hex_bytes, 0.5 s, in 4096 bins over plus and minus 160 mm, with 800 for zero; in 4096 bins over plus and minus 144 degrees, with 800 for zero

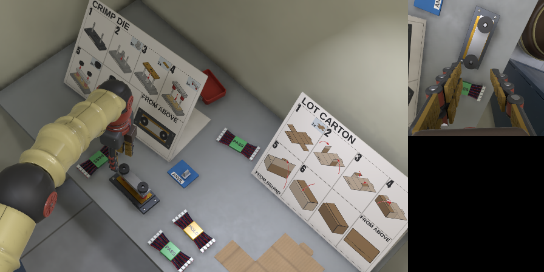R -129 1554 857, 0 100 0, -38 0 -93, 45. Base. Camera 2489, 5 86 51, 100 -6 0

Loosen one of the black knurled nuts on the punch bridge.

834783A537FE801807A97800800800
